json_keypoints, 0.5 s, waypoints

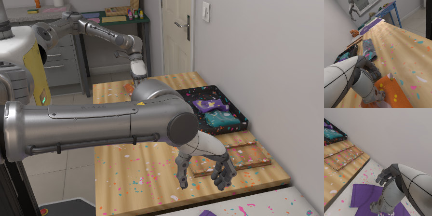R 515 -496 981, -8 1 -100, 100 0 -8, 59, tips 12 13 134, 25 88 135, 7 88 135, -11 89 131. L 480 318 820, -2 4 -100, -13 99 4, 42, tips 14 -22 134, 25 -80 136, 7 -80 135, -11 -80 132. Base. Camera 350 -932 1427, 17 85 -49, 98 -22 -4
{"right": {"points": [524.5, -496.8, 1101.0, 475.3, -496.2, 984.7, 553.7, -495.9, 978.1], "thumb": [12.5, 13.5, 134.0], "index": [24.9, 88.3, 135.2], "middle": [6.7, 88.4, 135.2], "ring": [-11.4, 88.6, 131.3]}, "left": {"points": [482.7, 313.1, 939.6, 476.2, 348.9, 821.2, 484.0, 287.4, 818.4], "thumb": [13.8, -21.6, 134.3], "index": [24.9, -79.9, 135.6], "middle": [6.6, -79.8, 135.3], "ring": [-11.3, -80.4, 131.6]}, "base": [0.0, 0.0, 0.000]}

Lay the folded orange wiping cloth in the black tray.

{"right": {"points": [524.5, -497.7, 1100.6, 475.2, -497.1, 984.3, 553.8, -496.8, 977.8], "thumb": [12.6, 13.2, 134.0], "index": [24.8, 87.7, 135.2], "middle": [6.0, 87.5, 135.2], "ring": [-11.3, 88.1, 131.3]}, "left": {"points": [483.1, 312.5, 938.8, 476.7, 347.5, 820.5, 484.0, 289.8, 817.4], "thumb": [13.8, -24.6, 134.3], "index": [24.8, -77.9, 135.6], "middle": [6.6, -78.8, 135.3], "ring": [-11.3, -76.9, 131.6]}, "base": [0.1, -0.5, 0.000]}
